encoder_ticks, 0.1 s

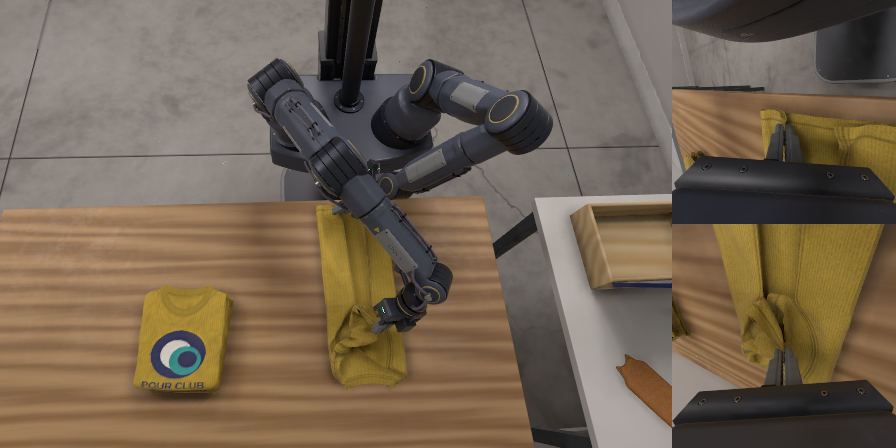R joints -29 78 5 49 -55 74 44, 623 26 860, 28 -41 -87, -9 89 -45, 3. L joints -6 50 18 128 32 3 -22, 295 -50 830, -8 -57 -82, 12 81 -58, 2. Torso joints 509. Base. Camera 750 -150 1892, -36 8 -93, 7 100 6
1718,2935,2101,2600,1425,2886,2554,3,1982,2620,2252,3509,2416,2085,1794,2,509,0,0,2048

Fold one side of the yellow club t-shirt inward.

1713,2950,2099,2594,1425,2882,2562,1,1987,2623,2254,3510,2414,2082,1792,1,510,0,0,2048
